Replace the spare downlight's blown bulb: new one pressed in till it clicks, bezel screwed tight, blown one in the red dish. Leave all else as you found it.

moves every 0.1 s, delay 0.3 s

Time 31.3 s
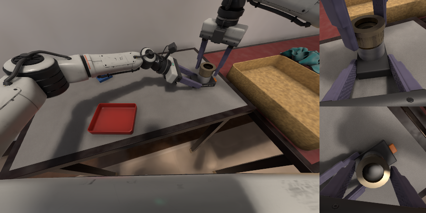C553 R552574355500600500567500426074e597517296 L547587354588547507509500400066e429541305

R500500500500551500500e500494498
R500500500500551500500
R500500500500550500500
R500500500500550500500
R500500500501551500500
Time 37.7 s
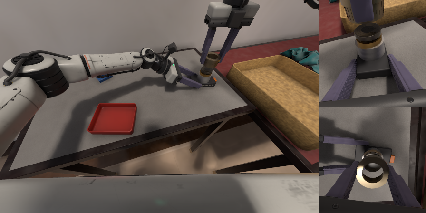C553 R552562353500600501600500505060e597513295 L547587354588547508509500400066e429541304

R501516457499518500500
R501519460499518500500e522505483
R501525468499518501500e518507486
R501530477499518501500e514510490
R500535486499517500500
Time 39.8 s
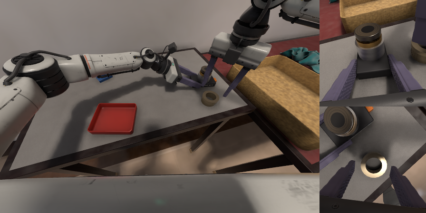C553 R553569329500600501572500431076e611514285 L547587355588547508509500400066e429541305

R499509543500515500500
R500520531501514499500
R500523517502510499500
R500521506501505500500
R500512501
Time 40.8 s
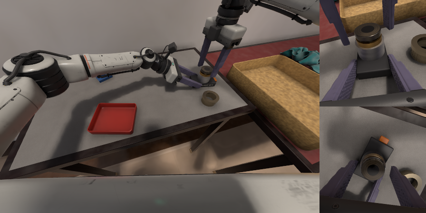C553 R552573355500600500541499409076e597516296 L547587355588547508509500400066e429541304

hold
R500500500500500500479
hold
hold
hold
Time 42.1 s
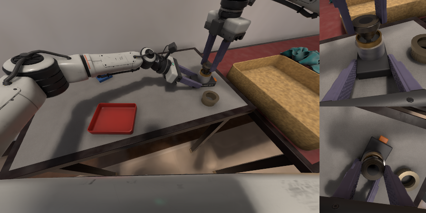C553 R552565355500600500541500409048e596513296 L547587354588547508509500400066e429541304

R498490493e501494497
hold
L500500500
L498499500
L489494499
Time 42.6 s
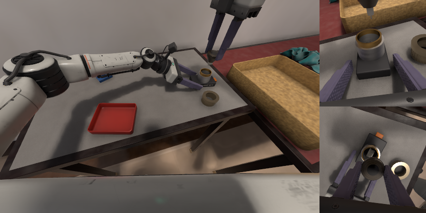C553 R551555352500600500541500409048e594507294 L547587355588547507509500400089e429541305

L478487498
L469476500
L466466502
L474457506
L483452510
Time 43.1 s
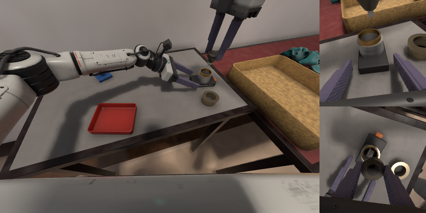C553 R551555352500600500541500409048e594508294 L538582354588547508509500400089e420537303

L486451514
L483454519
L478461525
L475471528
L477482525
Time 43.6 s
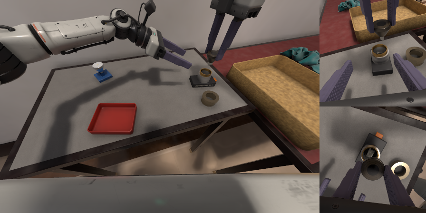C553 R551555352500600500541500409048e594508294 L526557361588547508509500400089e415526301

L483491518
L491497510
hold
hold
hold
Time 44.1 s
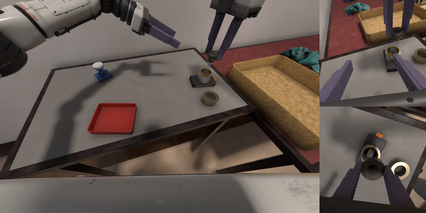C553 R551555352500600500541500409048e594507294 L516547372588547507508500400089e419524302

hold
R489502494501502503500
R477504487502505506500
R466506480502508509500
R458508475501509512500
R455508474501509513500
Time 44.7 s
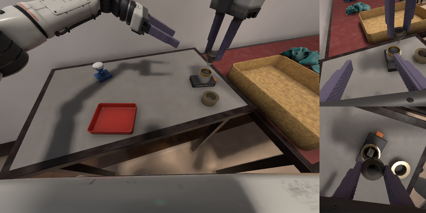C553 R548555350498600501539502408048e596508294 L516548372588547508509500400089e419524302

R453508473501510514500
R453507473500510514500e508506497
R454507473500509514500e505504498
R454507473500509514500e504505499
R453507473499509515500e501506501
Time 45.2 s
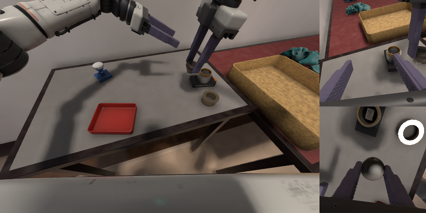C553 R524560337477597507520512403048e601512292 L516547372588547507509500400089e419524302

R453507474499509515500
R454507474498509514500
R454506473498509514500
R453506473498508515500
R454506474498508515500
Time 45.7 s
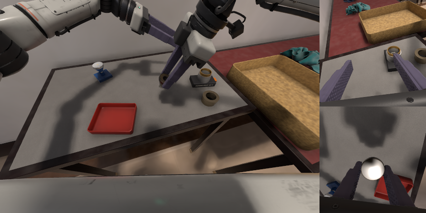C553 R499563322455588512500514401048e601514293 L516547372588547507509500400089e419524302

R454506474497508515500
R455506475497507515500
R458506476497506514500
R467504480497505511500e478509511
R477502486498503508500
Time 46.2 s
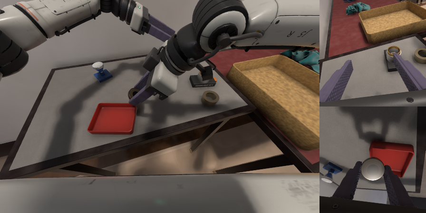C553 R474567308435574517481507402048e592517299 L516547372588547508509500400089e419524302

R488501493
hold
hold
hold
R496509503
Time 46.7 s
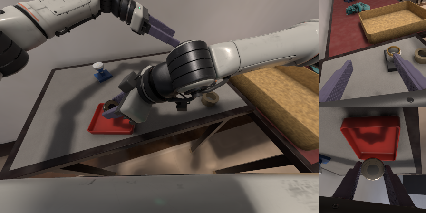C553 R461569300426565519475500403048e584521303 L516548372588547508509500400089e419524302

R492518505
R492524505
R495526503e493517503
R498522501e497515502 Le500497499
R499515501500501500516e498510501
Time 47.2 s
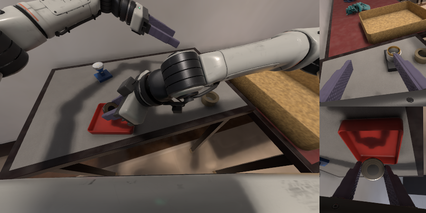C553 R459575302426565519475500403048e582526304 L516548372588547508509500400089e419524302

R500507500
R500503500500500500500
hold
hold
hold
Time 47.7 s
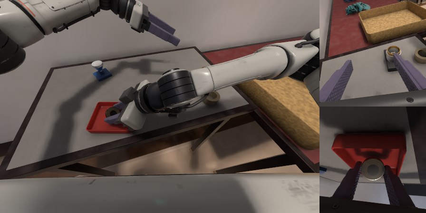C553 R458580302426564520474500403064e581529305 L516546372588547507509500400089e420522302

hold
hold
R506487498
R515475498e514477493
R528469502500499497500e526465487
R538470507501497493508e534464481
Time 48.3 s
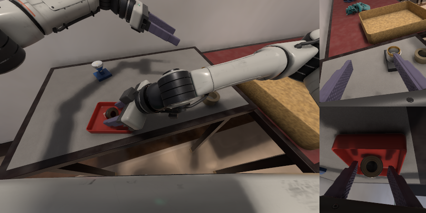C553 R459578302426565519474500403064e582528304 L516546372588547507509500400089e420522302

R546479513501496490500e535475478
R552488518502495487500e535485477
R554492521502494486500e531493479
R554494522501494486500e526496481
R554494522500494486500
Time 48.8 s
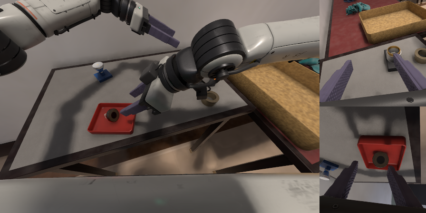C553 R480567307435574518479505402072e599515294 L516547372588547508509500400089e419523302

R555494521500493485500
R555493522500493485500
R555493522500493486500
R556493522500493486500
R556494522500493486500e504494493
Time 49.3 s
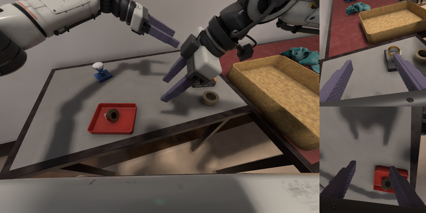C553 R510564319454588512494510401072e611514285 L516548372588547508509500400089e419523302

R556493523499493486500e502493495
R556493522499493485500e499493498
R556493522499493485500e497493500
R555492522498492486500e496494501
R555492522498492486500e495495503
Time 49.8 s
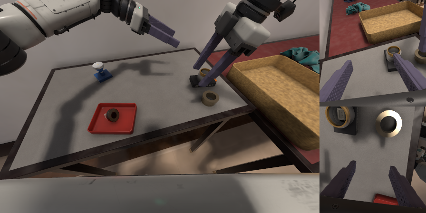C553 R540559330475597506510509401072e614512281 L516547372588547508509500400089e419523302

R553493521498493487500e493494505
R543495517498495489500
R530496512499496492500
R516498506499498495500
hold
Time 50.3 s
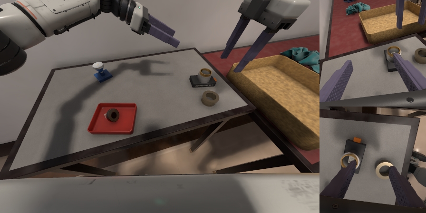C553 R567555341496600501524502403072e612509282 L516547372588547508509500400089e419523302

hold
hold
B500500502
R500500501 B500500509
B500500519
